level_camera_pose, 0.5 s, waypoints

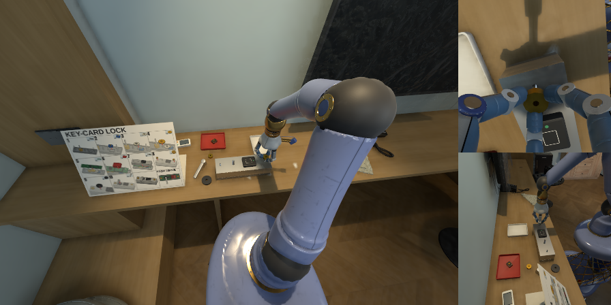R 170 601 464, 1 100 0, -63 1 -78, 20, tips 0 -17 146, 17 10 146, -15 9 146. Camera 701, 0 78 63, 100 0 0
R542650366501600500437501422020t500500500i500500500m500500500

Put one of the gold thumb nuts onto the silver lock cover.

R543652366501600500437501422006t500507497i490494495m509495496
